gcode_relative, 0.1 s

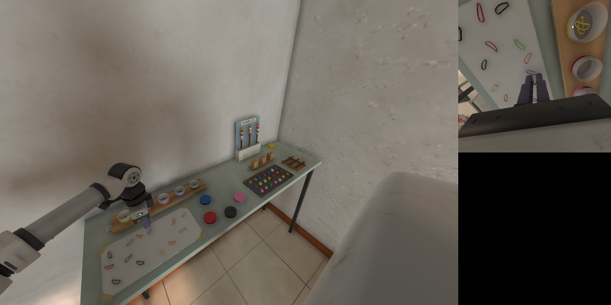R 707 -38 44, -1 0 -100, 100 -9 -1, 9. Base. Camera 241 -56 553, 67 -54 -51, -62 -78 0

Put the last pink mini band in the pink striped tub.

G91 G1 X13.2 Y-12.5 Z1.8 A0.2 B-0.4 C-7.7 S5.8
